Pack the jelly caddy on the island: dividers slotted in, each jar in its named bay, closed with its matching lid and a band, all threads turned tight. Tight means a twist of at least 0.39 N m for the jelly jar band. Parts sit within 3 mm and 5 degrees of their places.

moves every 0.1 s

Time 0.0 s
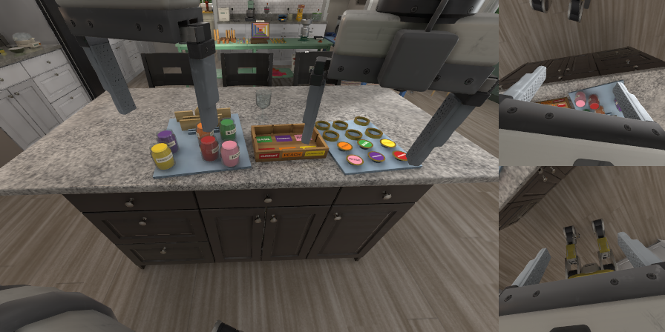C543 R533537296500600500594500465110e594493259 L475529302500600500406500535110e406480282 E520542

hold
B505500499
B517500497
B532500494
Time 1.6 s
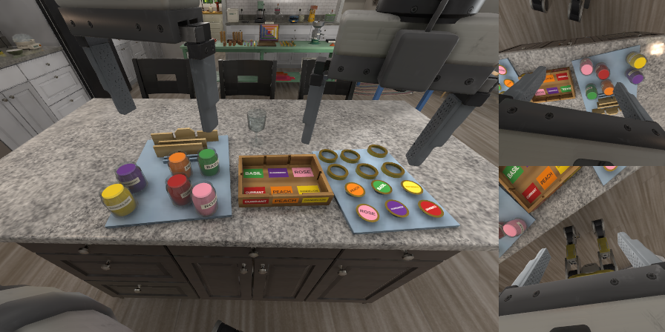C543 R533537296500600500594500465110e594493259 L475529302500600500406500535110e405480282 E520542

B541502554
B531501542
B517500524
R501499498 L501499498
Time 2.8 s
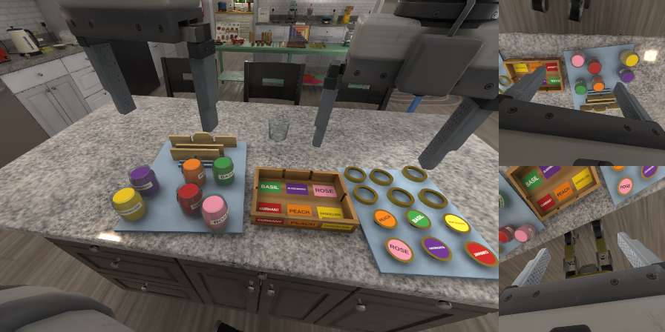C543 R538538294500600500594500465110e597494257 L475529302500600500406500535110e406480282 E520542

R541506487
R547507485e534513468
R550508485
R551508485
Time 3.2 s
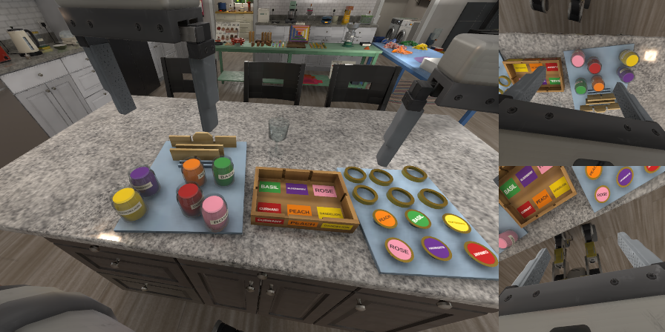C543 R558541288500600500594501465110e611500245 L475529302500600500406500535110e406480282 E520542

R550508484
R550508484
R550507485e519518462
R550507485e515517462
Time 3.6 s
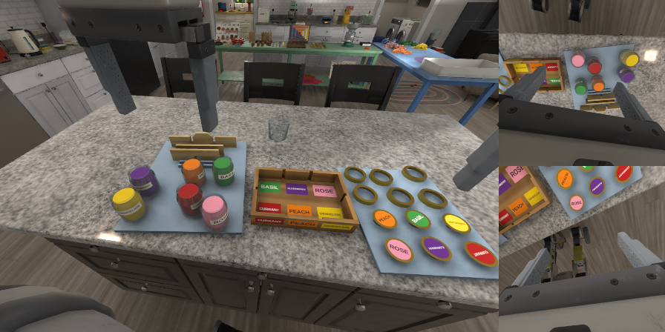C543 R580544281499600500594501465110e621510228 L475529302500600500406500535110e406480282 E520542

R550508485e512518463
R549508485e509518465
R545507486
R534505490
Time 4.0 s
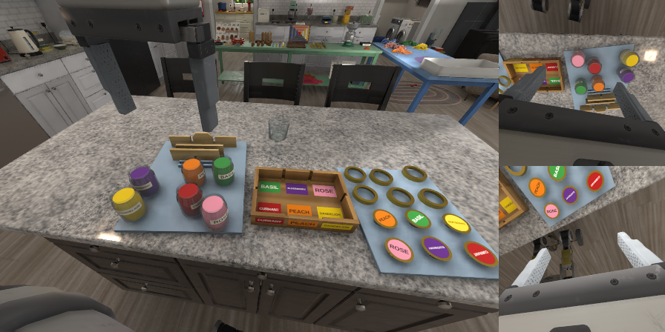C543 R600547275499600500594501465110e625517213 L475529302500600500406500535110e405480282 E520542

R522503494
R510501497
R503500499
hold
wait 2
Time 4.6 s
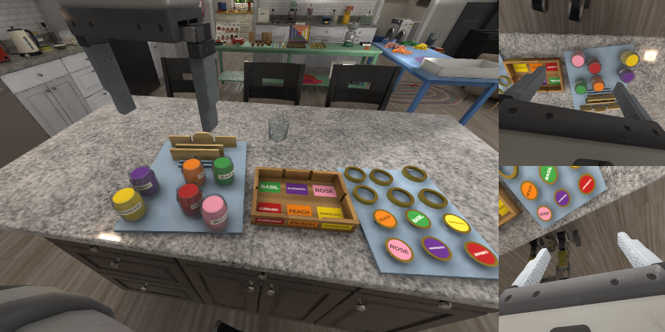C543 R604548274500600500594500465110e626519210 L475529302500600500406500535110e406480282 E520542

L499499502500499499500
L497497506501496498500
L494495510501493497500
L491493513501491496500e490505493
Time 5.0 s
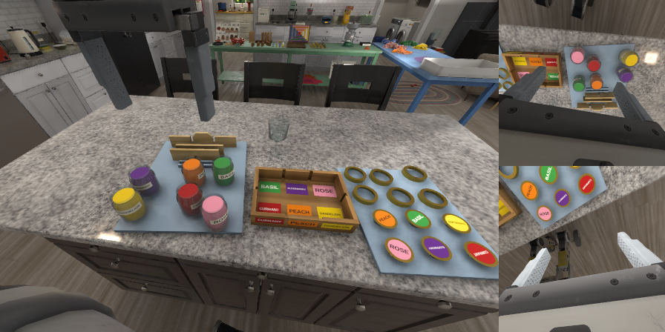C543 R604548274500600500594500465110e626519210 L473528305503600501404503528110e404481281 E520542

L488492516502489494500e487506491
R500500500 L485491519502486493500e484509491
L481490523501484492500e483512491
L477490526501482490500e481516490
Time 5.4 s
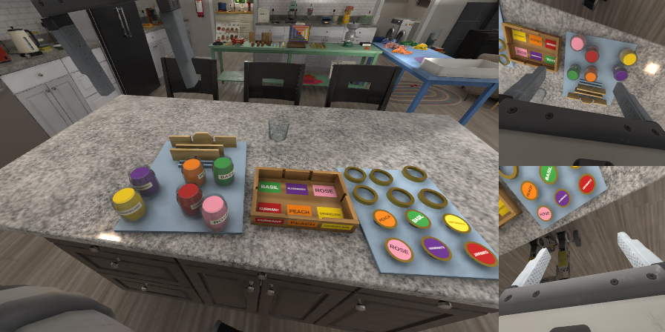C543 R604548274500600500594500465110e626519210 L466523314514599505401514507110e397485277 E520542

L473491527501481489500e480519490
L469492527500479488500e479521490
L465495528499478488500e479524491
L462500529498477487500e480528493
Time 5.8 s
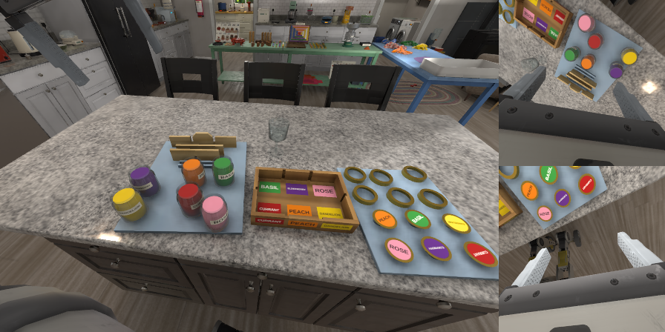C543 R604548274500600500594500465110e626519210 L454521324528595510407530480110e388495273 E520542

L460506529496477486500e481532495
L460512529495477486500e484534498
L462518529493478486500e486536500
L466525529491479486500e489538504
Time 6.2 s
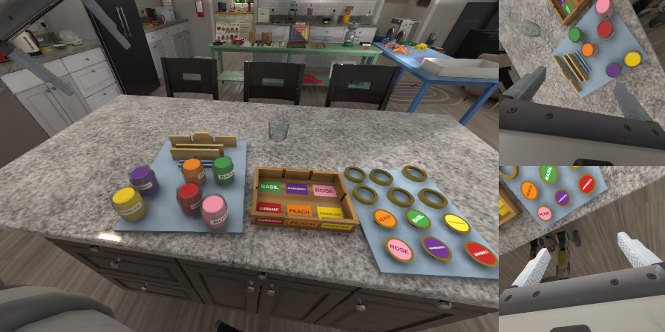C543 R604548274500600500594500465110e626519210 L435527338546587515431546444110e381510272 E520542

L470532529489480486500e493538509
L477538528488482487500e497539514
L486543527486484489500e501538517
L495546526485486491500e506536520
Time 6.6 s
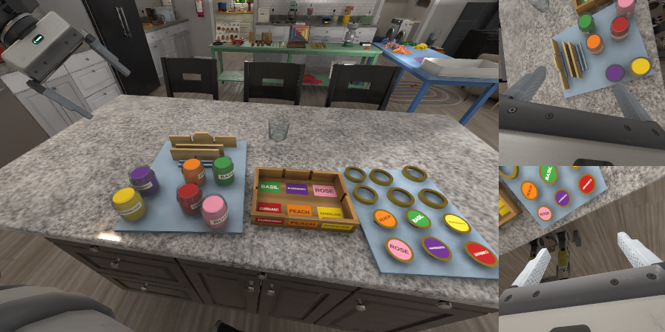C543 R604548274500600500594500465110e626519210 L427544351558580512457543420110e380526278 E520542

Re499499500 L503548525485488493500e510532524
L512548525485490496500e514529527
L520544524485492498500e519523532
L525543521485494501500e522518532
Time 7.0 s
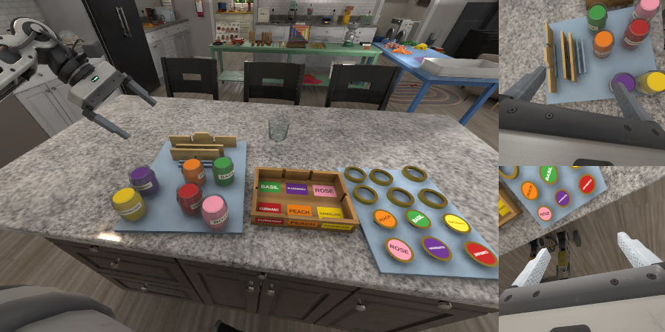C543 R604548274500600500594500465110e626519210 L433564361562578502471525407110e386539290 E520542

L529538520486496504500e525512531
L531533519488497506500e527507531
L531528517490497508500e528503530
L530523516492498511500e530499528
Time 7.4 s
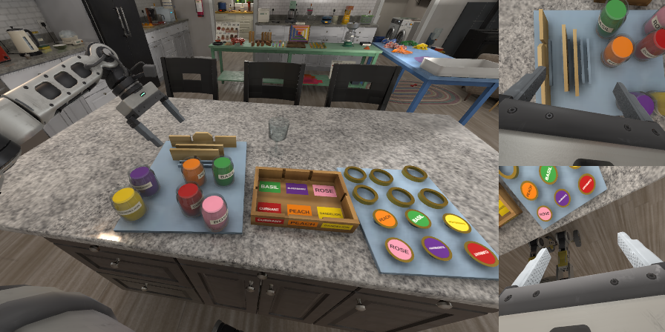C543 R604548274500600500594500465110e626519210 L446578369554584490474505404110e398543303 E520542

L527516516494498513500e530492526
L524510515496498514500e529488523
L520506515498498514500e528487519
L516501515500497514500e527485518
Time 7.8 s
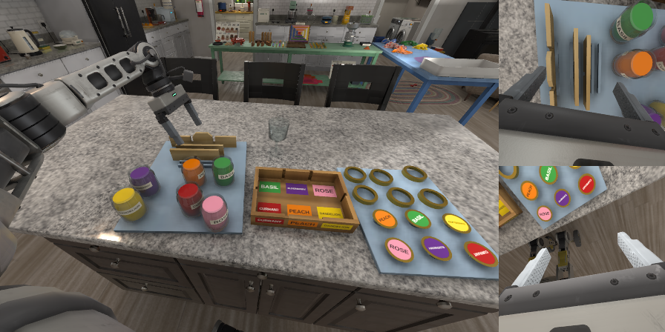C543 R604548274500600500594500465110e626519210 L455582375538591486476495403110e411539314 E520542

L512497515502497515500e525483515
L509493515503497515500e524482513
Re500500499 L506490515503497513500e522482510
L503488514504497512500e519483506
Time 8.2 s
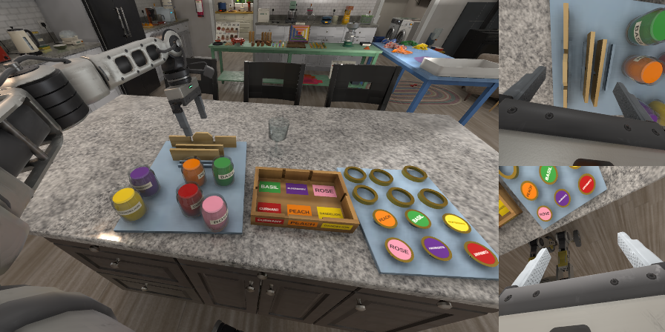C543 R604548274500600500594500465110e626519210 L459579381518598491482494402110e422531320 E520542

L501487512504497511500e517485505
L501488510504497509500e515486505
L500489509504497508500
L500490507504498506500
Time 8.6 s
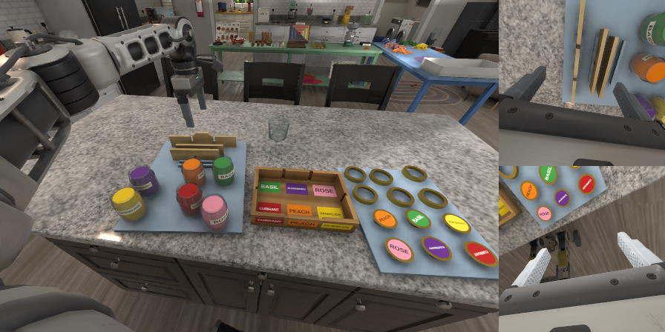C543 R604548274500600500594500465110e626519210 L460573386503600498488499401110e428525322 E520542

L500492505503499504500
L499496503501499502500
L499499501500499501500
L500500500
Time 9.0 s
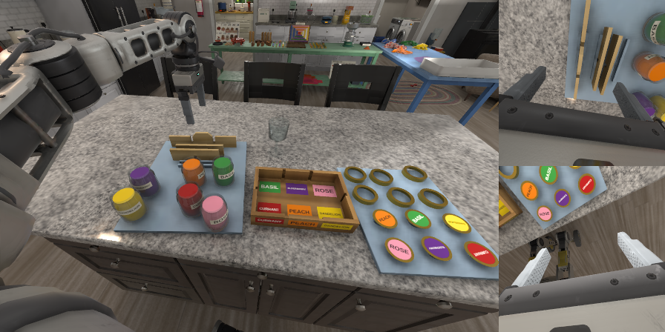C543 R604548274500600500594500465110e626519210 L459571387500600500489500401110e430524322 E520542

hold
hold
L500505500500500500460
L500511500500500500460
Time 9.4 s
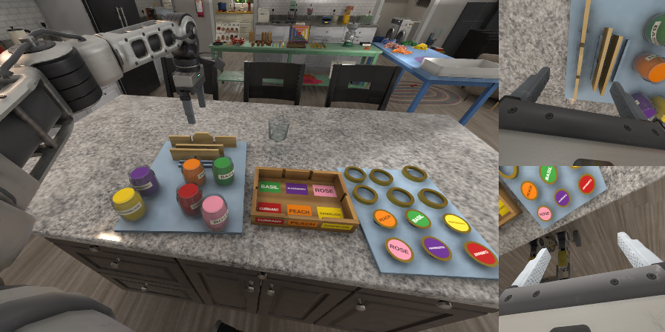C543 R604548274500600500594500465110e626519210 L460573387500600500489500401083e430524322 E520542

L500519500500500500460
L500524500500500500460
L499522500500500500460
L499515500500500500460
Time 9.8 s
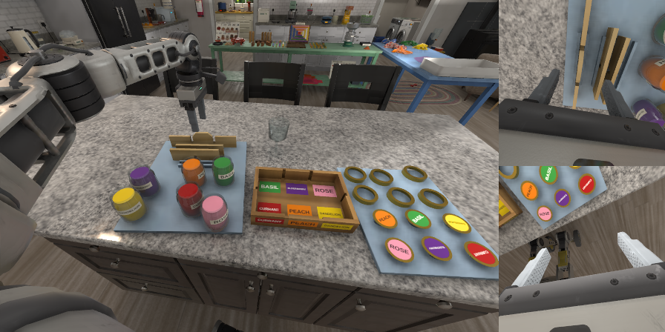C543 R604548274500600500594500465110e626519210 L460582387500600500489500401070e429528322 E520542

L500507500
hold
L500500500500500500480
L500499500
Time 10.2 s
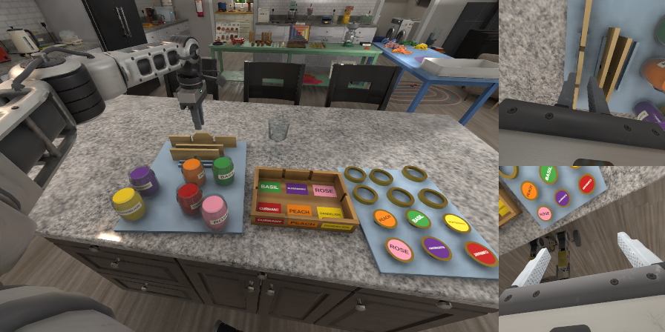C543 R604548274500600500594500465110e626519210 L460583387500600500489500401020e429529322 E520542

hold
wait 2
L500503501500498500500
L500508502500495500500
L500515503500494500500
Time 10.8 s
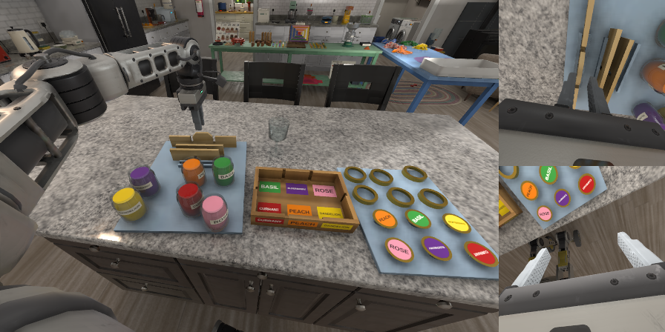C543 R604548274500600500594500465110e626519210 L460584388500600500493500400020e430529322 E520542

L500520503500495500500
L500523502500497500500
L500523501
L500519500
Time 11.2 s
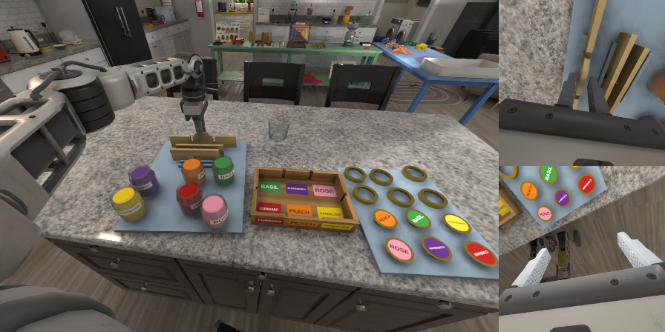C543 R604548274500600500594500465110e626519210 L460593389500600500497500400020e431534323 E520542

L500513500
L500507500
hold
hold
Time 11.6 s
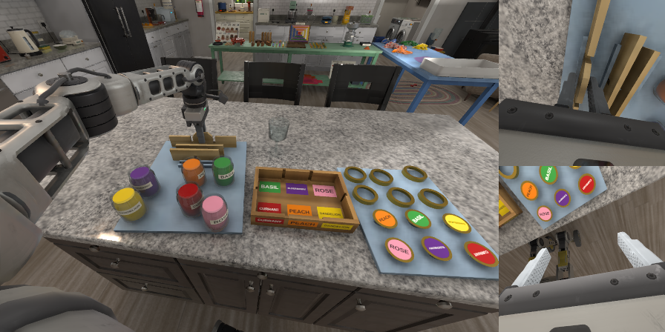C543 R604548274500600500594500465110e626519210 L460597389500600500497500400020e431535323 E520542

L500500500500499500480
hold
hold
hold
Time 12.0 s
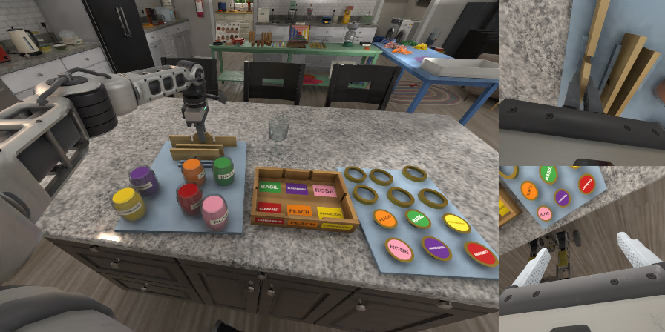C543 R604548274500600500594500465110e626519210 L460597389500600500498500400008e431535323 E520542

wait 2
E493500
E475499
E457497
E454497
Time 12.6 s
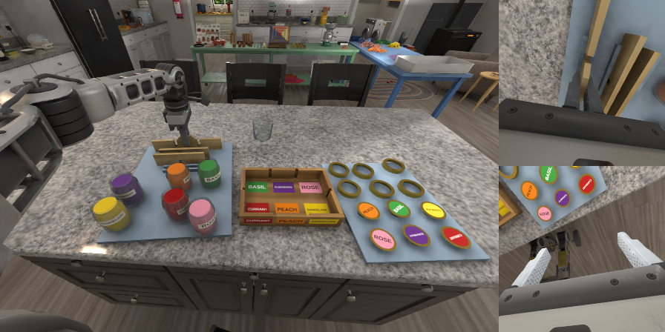C542 R599548285500600500597500476110e627519224 L442597383500600500509500400008e421536314 E514542

E467498
hold
hold
hold
hold
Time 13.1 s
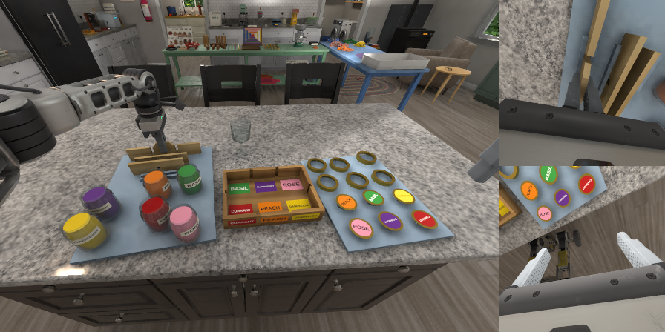C542 R594548293500600500599500484110e627519235 L429597378500600500518500402008e414536307 E509542

hold
hold
L500492499
L502483499
L509474496
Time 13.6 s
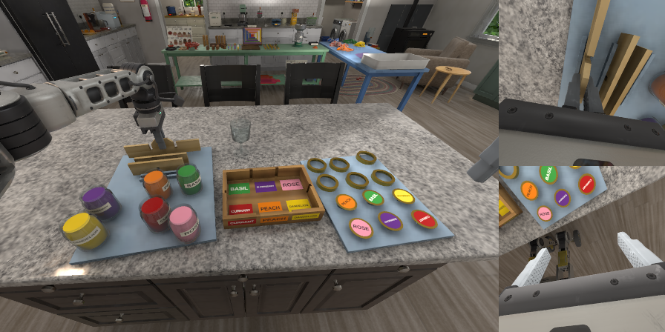C542 R594548293500600500599500484110e627519235 L430593377500600500518500402008e414534307 E509542

L519470491500501500500
L530472485e493483495
L539478479500501500500
L544484477
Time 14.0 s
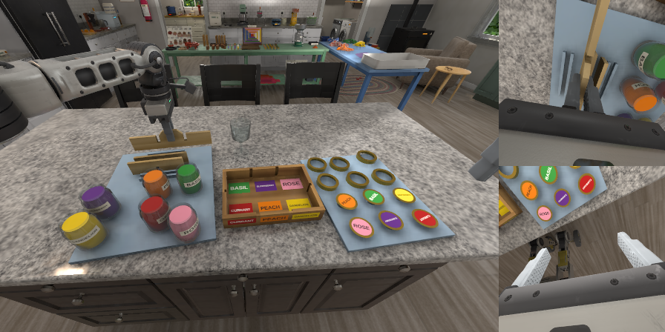C542 R594547293500600500599500484110e627519235 L444581370500600501516501401008e411527306 E509542

L545487477500501499500
L545489477499502499500
L545490477
L546491476500501500500
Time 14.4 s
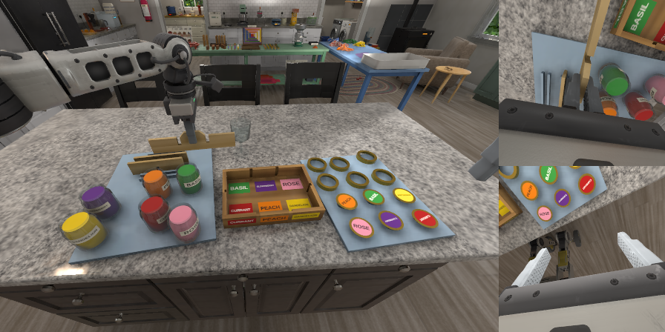C542 R594547293500600500599500484110e627519235 L461577361500600500515500401008e413525307 E509542

L546492476500501500500
L546493477500502500500
L546495477
L546498476500501500500
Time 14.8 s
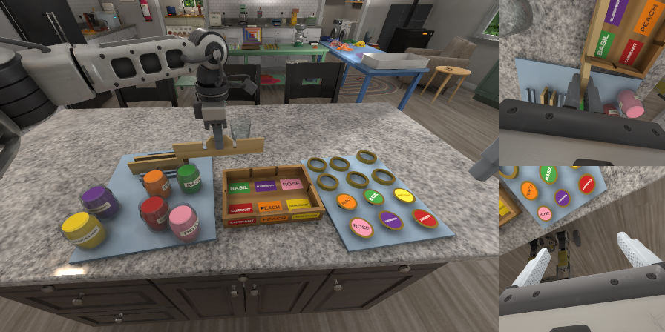C542 R594547293500600500599500484110e627519235 L483574349500600500513500401008e421523310 E509542

L546501476
L545507477500501499500e527499507
L544513478500502499500e528500506
L541519479e531506506
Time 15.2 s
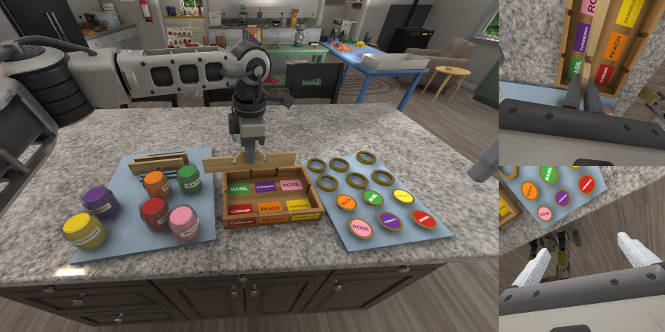C542 R594548293500600500599500484110e627519235 L503579339500600501511501401008e434523313 E509542

L537522481499501500500
L527518487
L516511492500501500500
L507505496
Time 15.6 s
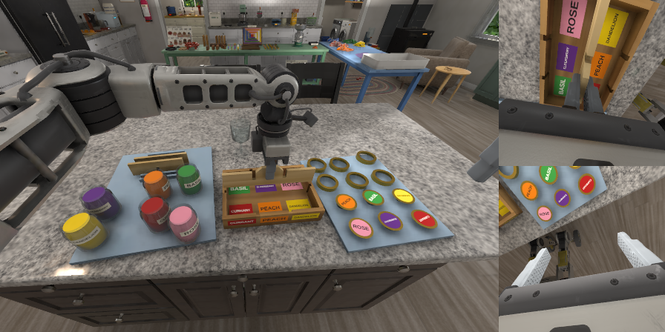C542 R594548293500600500599500484110e627519235 L513585334500600500509500400008e443527314 E509542

hold
L500500500
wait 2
L499504500500500499500
L499507499500500498500
